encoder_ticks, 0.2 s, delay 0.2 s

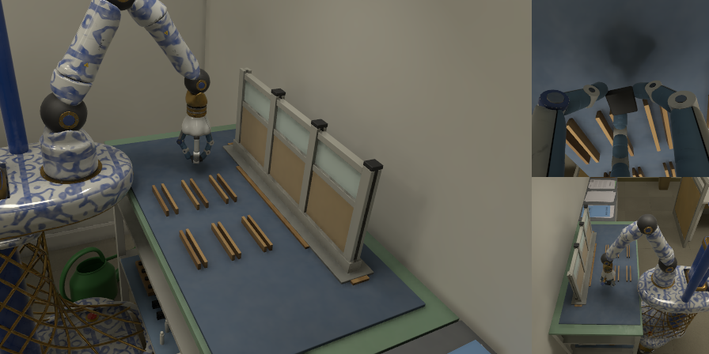R joints -4 22 -3 125 2 33 49, 426 12 72, 0 0 -100, 66 -75 0, 33, tips 0 -25 146, 21 12 146, -21 12 146. Torso joints 584. Base. Camera -50 -1237 818, 44 74 -51, 88 -46 9
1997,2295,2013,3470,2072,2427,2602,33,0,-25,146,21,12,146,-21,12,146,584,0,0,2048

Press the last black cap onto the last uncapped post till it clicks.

1996,2290,2013,3468,2071,2436,2603,18,0,-14,142,9,4,140,-8,4,140,584,0,0,2048
